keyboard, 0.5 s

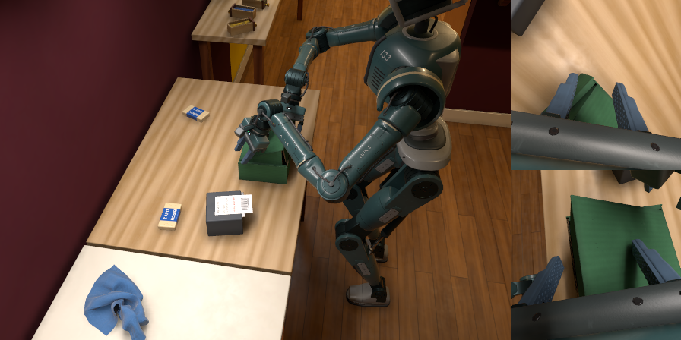R 63 1019 1196, -25 75 -61, -97 -19 16, 88. L -68 1026 1132, -45 89 5, -40 -25 88, 45. Base. Camera 1147, -2 70 72, 100 2 0

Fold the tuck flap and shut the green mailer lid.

R> d20 f5 s3 l2 x1 L> d30 f4 s71 i14 q20 j15
